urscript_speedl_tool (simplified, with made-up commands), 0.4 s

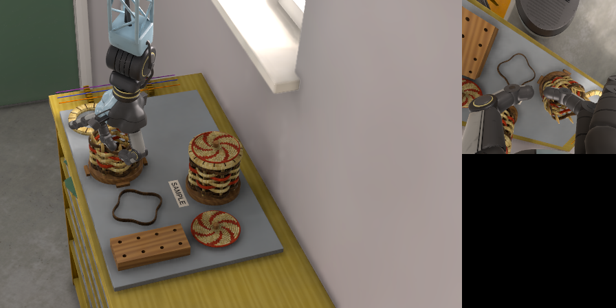R -189 1153 1331, -14 99 3, -74 -12 66, 16, tips 0 -21 158, 30 125 157, 0 18 160, -30 122 159. Base. Camera 1315, 4 65 76, 100 -7 0

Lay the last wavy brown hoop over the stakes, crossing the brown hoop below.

speedl(in_tool([-0.001, -0.016, 0.067, 0.01, 0.02, -0.70]), a=5)
rq_move(228)
set_thumb([0.000, 0.000, 0.000])
set_index([0.000, 0.000, 0.000])
set_middle([0.000, 0.000, 0.000])
set_ring([0.000, 0.000, 0.000])
set_base([0.000, 0.000, 0.000])
